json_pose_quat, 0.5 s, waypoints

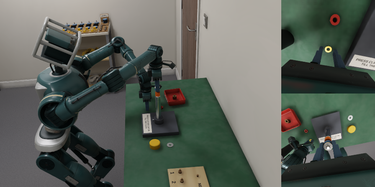R 521 8 254, 1 -1 -100, 0 -100 1, 26. L 459 175 21, 0 0 -100, 1 -100 0, 33. Base. Camera 463 -1280 1015, -2 85 -52, 100 -2 -8
{"right": {"position": [0.521, 0.008, 0.254], "rotation": [0.003, 1.000, 0.002, 0.003], "gripper": 0.026}, "left": {"position": [0.459, 0.175, 0.021], "rotation": [0.001, 1.000, 0.003, -0.002], "gripper": 0.033}, "base": [0.000, 0.000, 0.000]}

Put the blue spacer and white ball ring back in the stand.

{"right": {"position": [0.521, 0.008, 0.239], "gripper": 0.000}, "left": {"position": [0.459, 0.175, 0.011], "rotation": [0.001, 1.000, 0.003, -0.001]}}
